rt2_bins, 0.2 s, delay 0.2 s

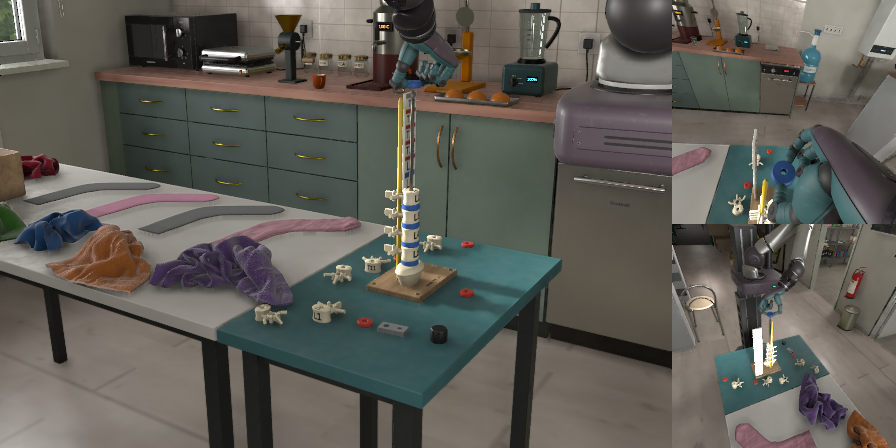R 440 -85 368, 41 -20 -89, -44 -90 0, 17, tips 16 24 106, 17 67 108, 7 44 65, -10 42 59, -21 41 53. Base. Camera -64 1127 561, 45 -83 -32, -88 -47 -1

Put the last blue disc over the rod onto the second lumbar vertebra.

0 128 128 123 128 128 128 217 128 128 128 128 128 128 128 128 128 128 128 128 128 128 128 128 128 128
